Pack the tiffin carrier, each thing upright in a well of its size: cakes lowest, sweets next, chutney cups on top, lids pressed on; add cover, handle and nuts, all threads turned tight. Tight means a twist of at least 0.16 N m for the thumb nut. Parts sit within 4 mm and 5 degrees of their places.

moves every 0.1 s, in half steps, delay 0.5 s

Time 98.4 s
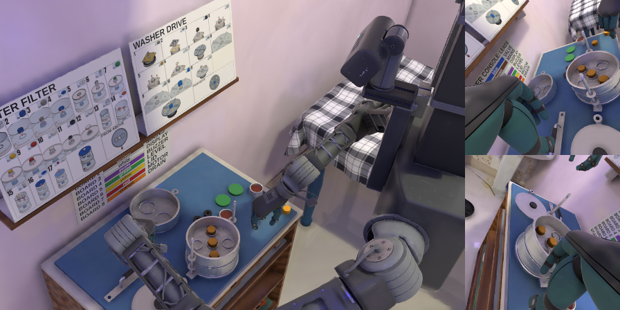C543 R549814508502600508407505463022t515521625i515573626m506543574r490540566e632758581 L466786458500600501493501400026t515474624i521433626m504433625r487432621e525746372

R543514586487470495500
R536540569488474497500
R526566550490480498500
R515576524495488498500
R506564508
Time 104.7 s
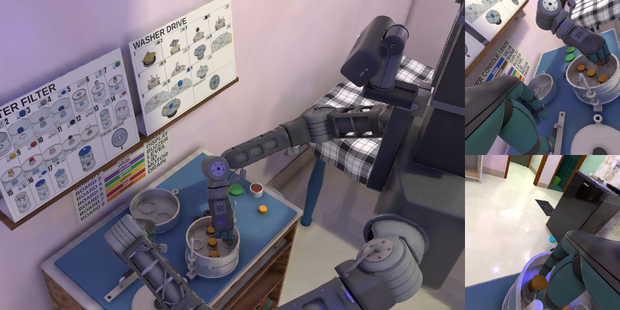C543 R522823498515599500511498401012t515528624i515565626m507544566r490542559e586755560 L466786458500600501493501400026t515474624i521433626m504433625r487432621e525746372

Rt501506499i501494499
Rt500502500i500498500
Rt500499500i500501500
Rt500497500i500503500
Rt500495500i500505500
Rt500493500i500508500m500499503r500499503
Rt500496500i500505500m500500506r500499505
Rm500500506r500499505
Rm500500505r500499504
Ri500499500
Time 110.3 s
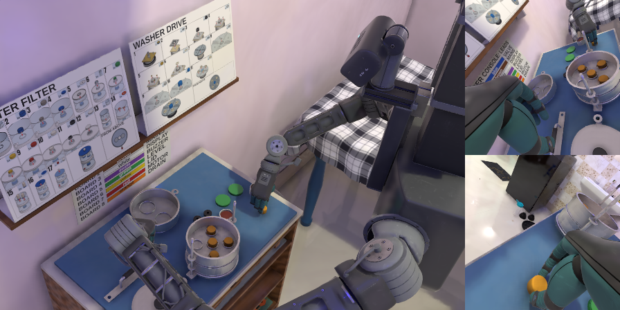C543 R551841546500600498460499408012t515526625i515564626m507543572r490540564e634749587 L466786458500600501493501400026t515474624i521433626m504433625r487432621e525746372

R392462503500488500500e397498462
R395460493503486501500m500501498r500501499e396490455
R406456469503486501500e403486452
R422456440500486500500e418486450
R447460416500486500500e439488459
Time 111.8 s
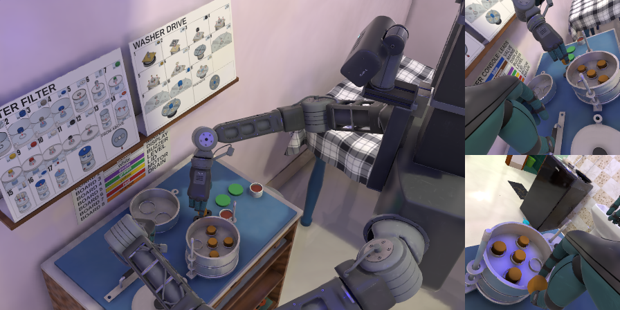C543 R500811513501600498491499400012t514527625i515564626m507544566r490542559e584748563 L466786458500600501493501400026t515474624i521433626m504433625r487432621e525746372

hold
hold
hold
R499500498
hold
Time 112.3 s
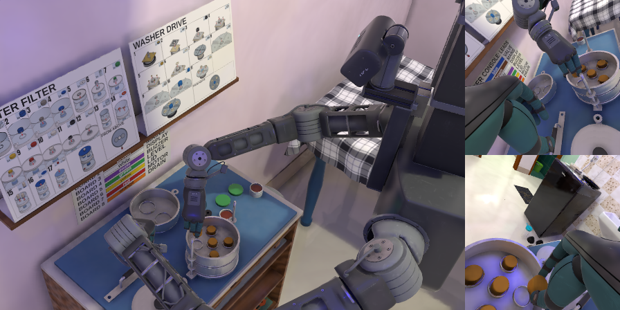C543 R498813495501600499497499400012t514527625i515564626m507544566r490542559e576749552 L466786458500600501493501400026t515474624i521433626m504433625r487432621e525746372

R499510498
R497526499
R499540498
R499546498
R500544500
R500536500
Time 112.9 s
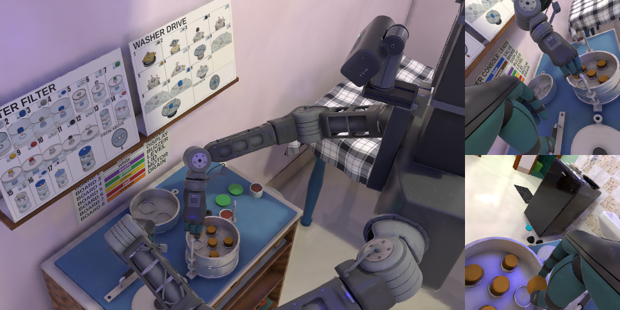C543 R498814495501600499497499400012t514527625i515564626m507544566r490542559e576749552 L466786458500600501493501400026t515474624i521433626m504433625r487432621e525746372

R500524500
R499512498
hold
hold
hold
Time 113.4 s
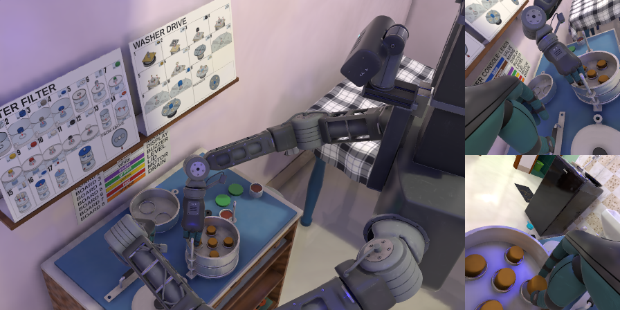C543 R498823494501600499498499400012t514527625i515564626m507544566r490542559e576753547 L466786458500600501493501400026t515474624i521433626m504433625r487432621e525746372

Rt501504499i501495499
R501500502t500501500i500500501
Rt500498500i500502500
Rt500496500i500504500
Rt500495500i500506499m500500502r500499502
Rt501497500i500505499m500498504r500499504
Rt501501499i500502499r500499505
Rm499500505r500499504
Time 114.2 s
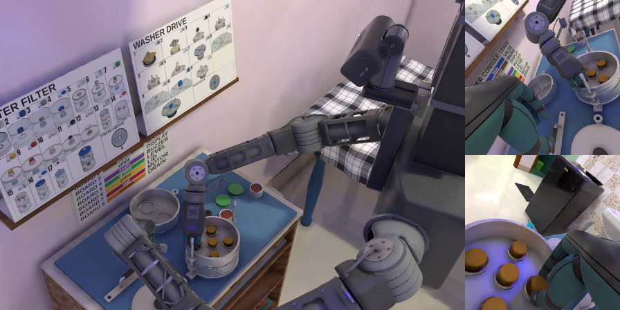C543 R498826494501600499498499400013t514526625i515565626m507544566r490542559e576754546 L466786458499600501493501400026t515474624i521433626m504433625r487432621e525746372

Rt500502500i500499500m499501504
Rm500500502r500500502
Rm500500502r500500501
Ri500499500
R505490507500504500500
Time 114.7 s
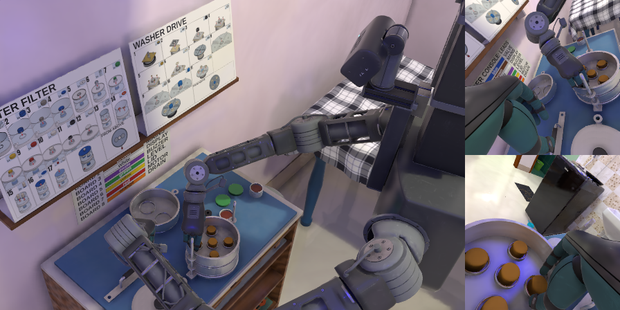C543 R498826495501600499497499400019t515522625i515571626m507543569r490541563e576754546 L466786458500600501493501400026t515474624i521433626m504433625r487432621e525746372

R515474520500514500500e522492551
R527462536500524500500 L502502514502496499500
R538458549500532500500 L506506539504488500500
R545460555500536500500 L512520564505478502500
R549462557499538498500 L516538582508470503500
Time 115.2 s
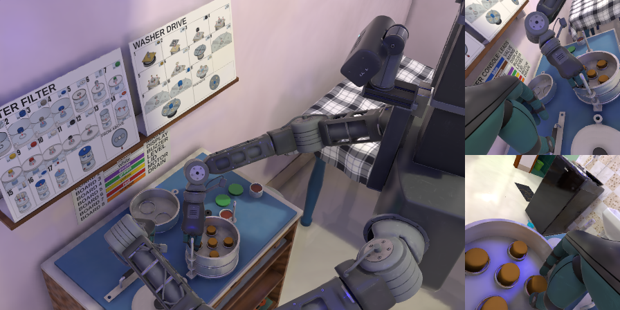C543 R498826495501600499497499400017t515524625i515570626m506543574r490540566e576754546 L466786458499600501493501400026t515474624i521433626m504433625r487432621e525746372

R546462556499538498500 L517552595511468504500
R544462557500538500500 L516556598511466504500
R543464555500538500500e571470563 L516558598511466504500e508532544
R546464556499538498500 L516558598511466504500
R546464556499538498500 L515558596509466505500
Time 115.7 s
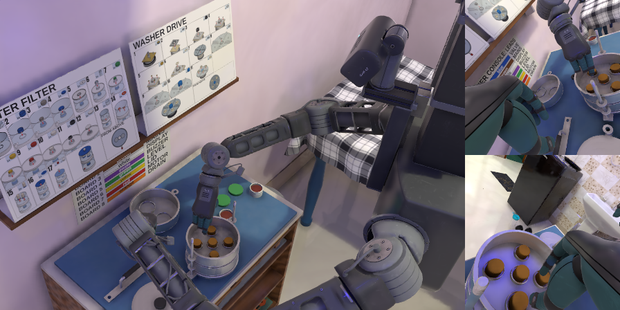C543 R506816505500600499472499404017t515524625i515570626m506543574r490540566e588751564 L467789467499600504504504400026t515474624i521433626m504433625r487432621e525748374

R544464557502538499500 L516558598509466505500
R546464556502538499500 L516558598511466506500
R543464555500538500500 L518558597511468506500
R544464557500540500500 L515558591509468505500
R544464557499540498500 L515556585508470503500
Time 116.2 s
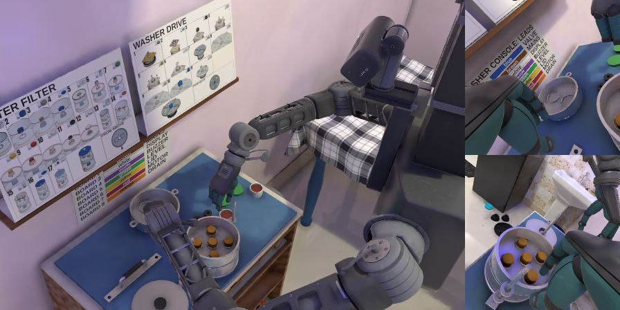C543 R518806520500600499442499419017t515524625i515570626m506543574r490540566e606745581 L471803492494599512533513406026t515474624i521433626m504433625r487432621e527757385

R543464555499538498500 L511552571508474503500
R543464555500538500500 L508548553506480504500
R539466551502534499500 L504538531502488504500
R533474540502528499500 L501520513501494502500
R520482526500518500500
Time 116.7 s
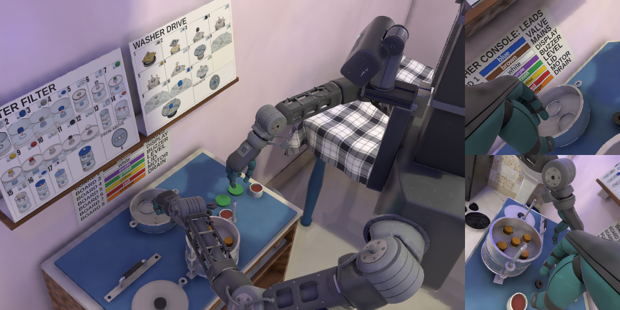C543 R529797535500600500417500444017t515524625i515570626m506543574r490540566e625737591 L475818517487598518557522421026t515474624i521433626m504433625r487432621e535767406

hold
R502498504500502500500
hold
L500500500
L502512499
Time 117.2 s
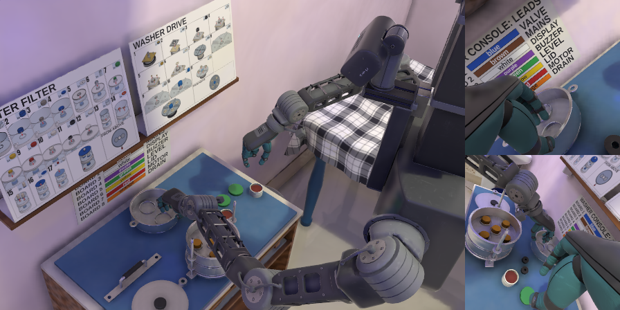C543 R539789547500600501405501470017t515524625i515570626m506543574r490540566e642727594 L477826527483597519566526430026t515474624i521433626m504433625r487432621e543771421

L502534499
L502552499
L501554502
L500542500
hold
hold
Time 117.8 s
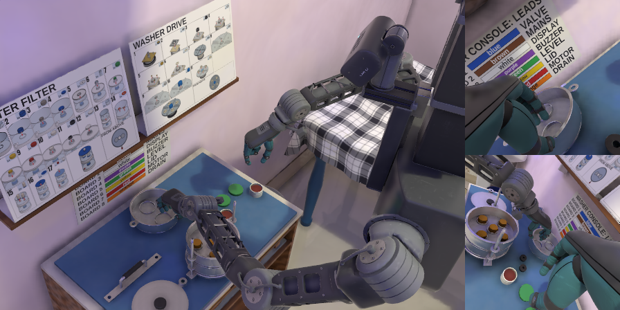C543 R540788548500600500404500472017t515524625i515570626m506543574r490540566e644726594 L477827527483597519566526430026t515474624i521433626m504433625r487432621e543771421

hold
hold
Lt500496501i500506500m500504501r500504500
hold
Lt500495500i500506500m500505500r500504500
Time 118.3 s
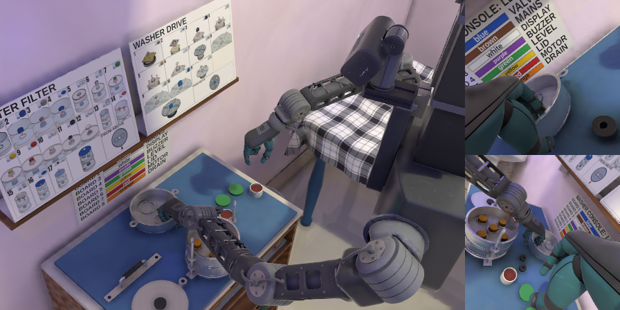C543 R540788548500600500404500472017t515524625i515570626m506543574r490540566e644726594 L477838527483597519566526430026t515474624i521433626m504433625r487432621e545771426

Lt500494500i500506500m500506500r500505500
Lt500494500i500506500m500506500
Lt500495500i500506500m500506500r500505500
Lt500494500i500507500m500506500r500505500
Lt500494499i500506499m500506499r500505500
Lt500494500i500503499m500506500r500505500
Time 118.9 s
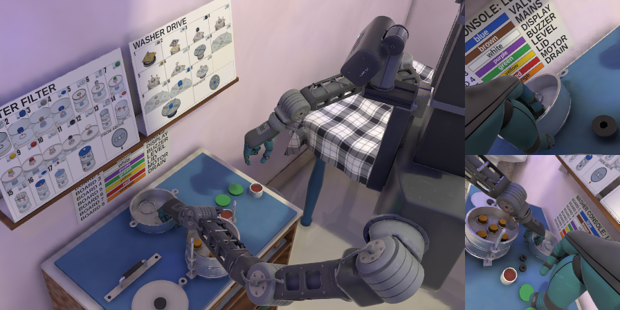C543 R540788548500600500404500472017t515524625i515570626m506543574r490540566e644726594 L477838527483597519566526430018t515470625i521438626m504437626r487436621e545771426

Lt501491497i499507497m500502499r500510500
Lt502477490i498515494m500504497
Lt504466481i498524489m501508494
L500486500t505463479i498525488m501509495r502508496
L498458501i499526488r502509496
